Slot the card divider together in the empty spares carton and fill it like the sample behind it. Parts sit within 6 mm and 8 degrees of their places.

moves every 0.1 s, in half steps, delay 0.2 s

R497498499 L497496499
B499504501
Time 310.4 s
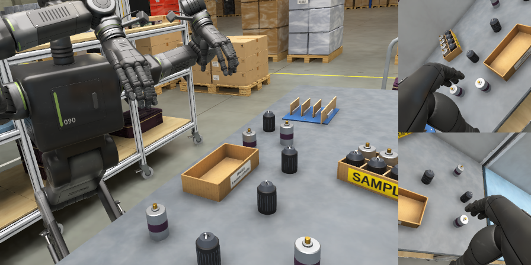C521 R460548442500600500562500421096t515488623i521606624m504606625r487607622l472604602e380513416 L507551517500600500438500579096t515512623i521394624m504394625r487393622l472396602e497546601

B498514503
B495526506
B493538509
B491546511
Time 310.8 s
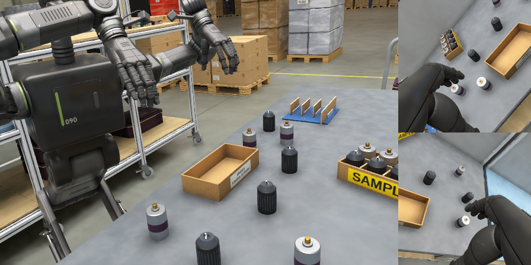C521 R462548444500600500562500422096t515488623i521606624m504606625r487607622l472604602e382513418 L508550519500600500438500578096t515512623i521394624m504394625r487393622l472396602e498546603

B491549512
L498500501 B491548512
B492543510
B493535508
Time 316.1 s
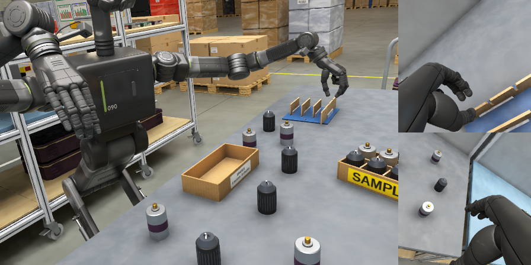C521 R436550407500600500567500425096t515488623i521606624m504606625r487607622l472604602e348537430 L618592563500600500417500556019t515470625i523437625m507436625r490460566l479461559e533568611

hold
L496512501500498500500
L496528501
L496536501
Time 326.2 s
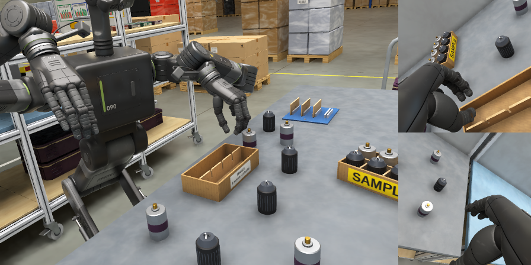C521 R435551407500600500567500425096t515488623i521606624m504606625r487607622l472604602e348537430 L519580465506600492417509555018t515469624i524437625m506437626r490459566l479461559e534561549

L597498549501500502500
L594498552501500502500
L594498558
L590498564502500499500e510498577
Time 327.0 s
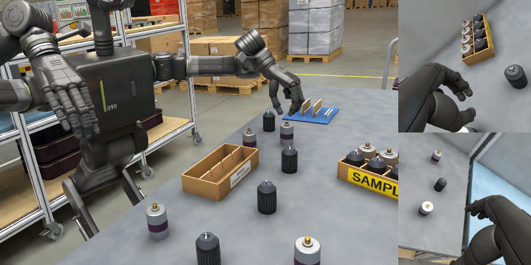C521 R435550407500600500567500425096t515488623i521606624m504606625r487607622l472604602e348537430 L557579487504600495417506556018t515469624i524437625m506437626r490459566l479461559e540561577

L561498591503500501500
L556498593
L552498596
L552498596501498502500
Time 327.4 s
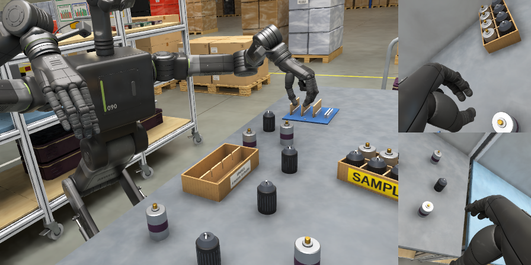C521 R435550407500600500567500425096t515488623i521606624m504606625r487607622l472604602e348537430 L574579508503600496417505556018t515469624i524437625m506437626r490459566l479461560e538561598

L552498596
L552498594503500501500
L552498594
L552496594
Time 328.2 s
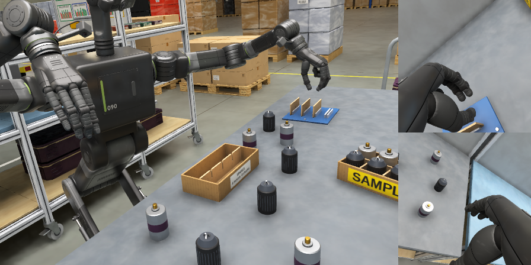C521 R436550407500600500567500425096t515488623i521606624m504606625r487607622l472604602e348537430 L596579547502600498417502555018t515469624i524437625m506437626r490459566l479461560e530558620

L541532575503498501500
L529550553
L514558527
L503544509
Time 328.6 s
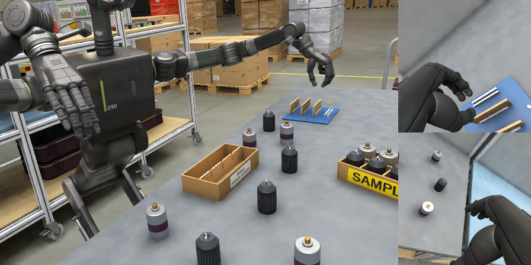C521 R436550408500600500567500425096t515488623i521606624m504606625r487607622l472604602e348537430 L607584568500600499416500555018t515469624i524437625m506437626r490459566l479461559e526557626

L498520501
hold
L497496499
hold
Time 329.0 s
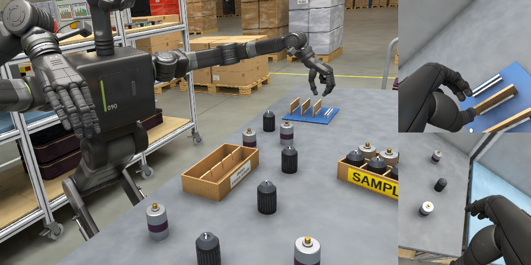C521 R436550408500600500567500425096t515488623i521606624m504606625r487607622l472604602e348537430 L608592570500600500416500555018t515469624i524437625m506437626r490459566l479461560e525557627

L497508499
L497532499
L496544499
L497540499
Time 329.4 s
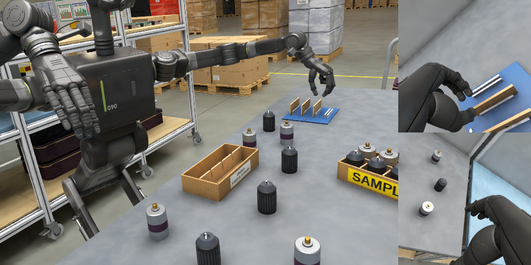C521 R436550407500600500567500425096t515488623i521606624m504606625r487607622l472604602e348537430 L608594569500600500416501555018t515469624i524437625m506437626r490459566l479461560e525557628

L497526499
hold
L498500501
hold
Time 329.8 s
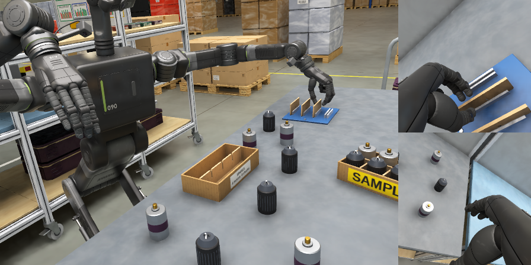C521 R436550408500600500567500425096t515488623i521606624m504606625r487607622l472604602e348537430 L608602569500600500416500555018t515469624i524437625m506437626r490459566l479461560e524557628

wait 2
L497496499
L495496498
hold
L497496499
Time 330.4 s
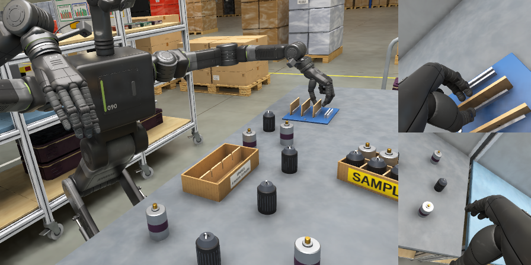C521 R436550408500600500567500425096t515488623i521606624m504606625r487607622l472604602e348537430 L608602569500600500416500555018t515469624i524437625m506437626r490459566l479461560e524557628

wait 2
Lt500496500i500504500m500506499
hold
Li500505500m500506500
Lt500497500i500505500m500505500
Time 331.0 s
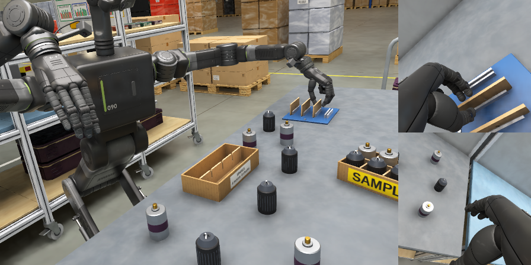C521 R436550407500600500567500425096t515488623i521606624m504606625r487607622l472604602e348537430 L608602569500600500416500555014t515468624i524439625m506440625r490459566l479461560e524557628

Lt500497500i500505500m500505500
Lt500497500i500505500m500505500
Lt500496500i500505500m500504500
Lt500498499i499501499m500501499
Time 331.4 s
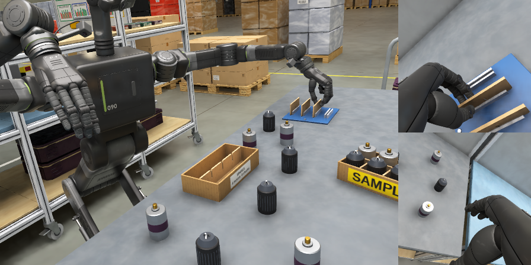C521 R436550407500600500567500425096t515488623i521606624m504606625r487607622l472604602e348537430 L608602569500600500416500555004t515464624i524445625m506446625r490459566l479461560e524557628

Lt501490496i499503498m499504497r500500498l500499498
Lt502483493i498506496m499507495r500500497l501500497
L498480501t502482493i498508497m499509495l501499497
L498450501r500500497l501499497
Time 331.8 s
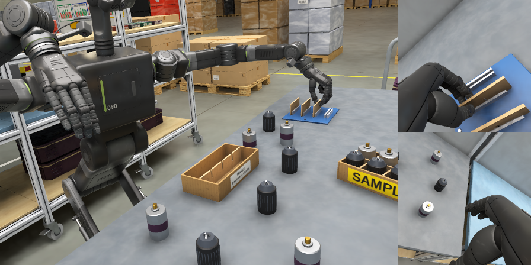C521 R436550407500600500567500425096t515488623i521606624m504606625r487607622l472604602e348537430 L608602569500600500416500555001t515463624i523447625m506447625r490459566l479461559e524557628

L495420498r500500497
L491400493r500500497l500500498
L477408476500506500500t501484494r500500497l500500498
L457432449500518500500e512494487
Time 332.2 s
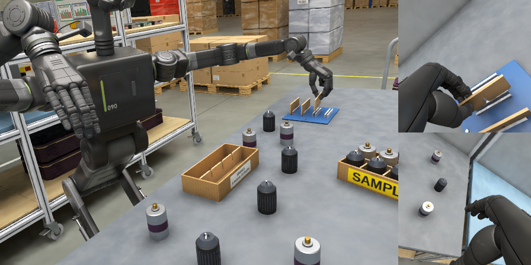C521 R436550408500600500567500425096t515488623i521606624m504606625r487607622l472604602e348537430 L608590569500600500416501555000t515461623i523447625m506448624r490459562l479460555e526557626

L442460429500528500500r500499497l500499498
L432482420498530501500
L429496417498530501500
L429498417498530501500r499499498l500499499
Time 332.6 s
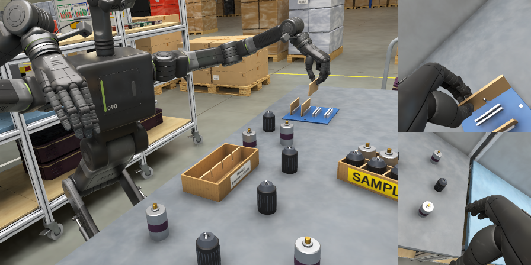C521 R436550407500600500567500425096t515488623i521606624m504606625r487607622l472604602e348537430 L600578559501600499423501564000t515461623i523447625m506448625r490459559l479460553e527556624

L428498415498530501500
L429498417498530501500
L429498417497530499500
L429498417497530499500
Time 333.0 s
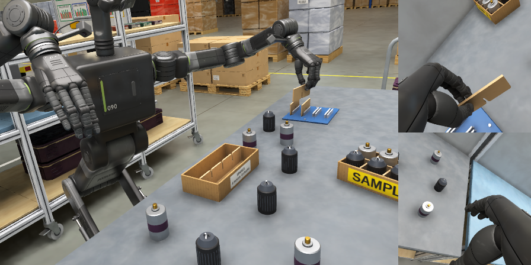C521 R436550407500600500567500425096t515488623i521606624m504606625r487607622l472604602e348537430 L585578541500600498440501580000t515461623i523447625m506448625r490458556l478458551e529557621

L429498417498530501500
L429498417498530501500e520506453
L429498419496530501500
L429496419496530501500
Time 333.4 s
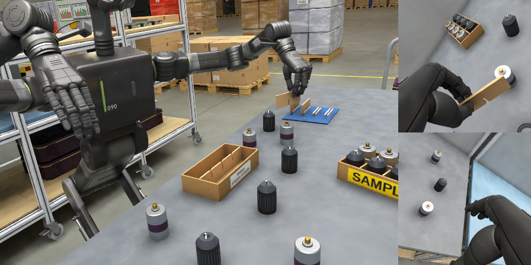C521 R436550407500600500567500425096t515488623i521606624m504606625r487607622l472604602e348537430 L570578522500600497459503591000t515461623i523447625m506448625r490458556l478458551e533560612

L429498419498530501500
L429496419497530499500
L429496419497530499500
L429498419498530501500
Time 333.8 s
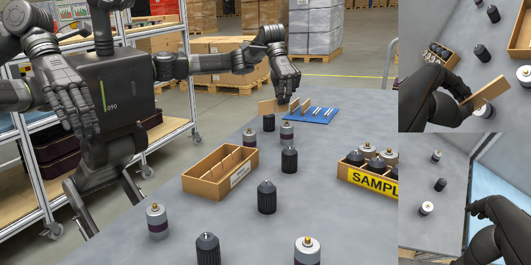C521 R436550407500600500567500425096t515488623i521606624m504606625r487607622l472604602e348537430 L555578504499600496481504598000t515461623i523447625m506448625r490458556l478458551e538562599

L429498417498530501500e506504420
L429498419497528499500e502500419
L430498421497530499500e496502417
L429498419496530501500e491502412
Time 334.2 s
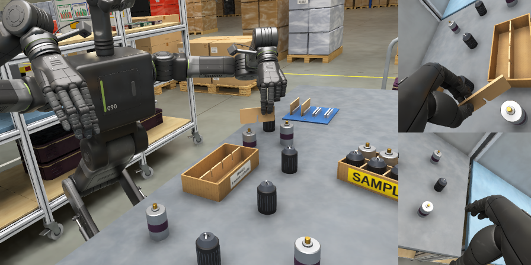C521 R435550407500600500567500425096t515488623i521606624m504606625r487607622l472604602e348537430 L538578483498600495507505600000t515461623i523447625m506448625r490458556l478458551e540563578

L429498419496530501500
L431498418497530499500
L435506423497530499500
L440520430497530499500
